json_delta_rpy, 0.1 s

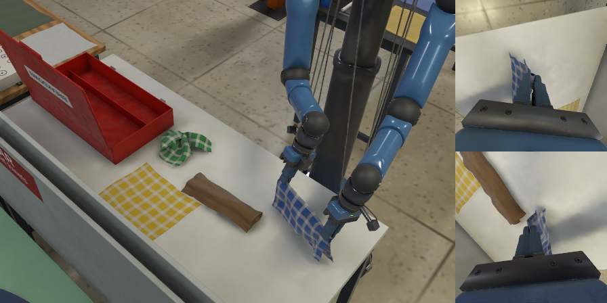R 479 -130 149, 23 -24 -94, -67 67 -33, 2. L 646 36 151, 23 -24 -94, 66 -67 33, 11. Base. Camera 1490 -24 1305, -66 -20 -72, -31 95 3

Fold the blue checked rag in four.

{"right": {"position": {"x": -3.7, "y": 3.7, "z": -8.0}, "rotation": {"roll": -0.5, "pitch": -0.7, "yaw": 0.2}, "grip": 0.00}, "left": {"position": {"x": -4.1, "y": 3.7, "z": -8.2}, "rotation": {"roll": -0.7, "pitch": -0.5, "yaw": 0.2}, "grip": 0.06}}
